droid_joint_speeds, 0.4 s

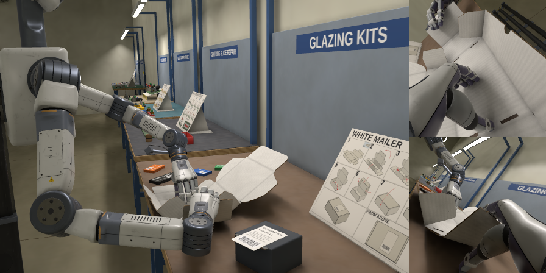R joints -14 27 30 81 119 -86 -97, 392 -371 60, 46 64 -62, 36 51 78, 96, tips 15 -12 123, 21 105 124, 4 107 125, -13 107 121, -28 103 103. L joints 66 10 -99 78 95 -42 -44, 451 -118 16, 0 -2 -100, 19 98 -2, 82, tips 15 4 124, 21 -93 126, 4 -93 125, -12 -96 122, -28 -96 107. Torso joints 806. Base. Camera -102 -1285 480, 48 86 -18, 87 -49 -3

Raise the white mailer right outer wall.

[-0.01, -0.02, -0.01, 0.06, -0.01, 0.03, 0.03, 0.00, 0.000, 0.000, 0.000, 0.000, 0.000, 0.000, 0.000, 0.000, 0.000, 0.000, 0.000, 0.000, 0.000, 0.000, 0.000, 0.00, 0.00, 0.00, 0.00, 0.00, 0.00, 0.00, 0.18, 0.000, 0.002, 0.000, 0.000, 0.000, 0.000, 0.000, -0.003, 0.000, 0.000, 0.000, 0.000, 0.000, 0.000, 0.000, 0.000, 0.000, 0.000, 0.000]
